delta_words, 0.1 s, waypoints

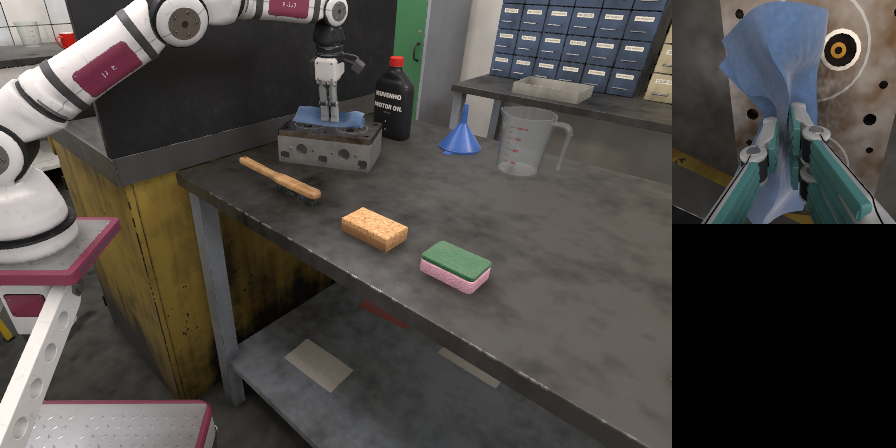R -9 310 1093, 3 99 11, -29 11 -95, 7. Camera 1281, 1 50 86, 100 -1 0

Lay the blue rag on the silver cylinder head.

R right 4 down 4 tipaway 0 close 1
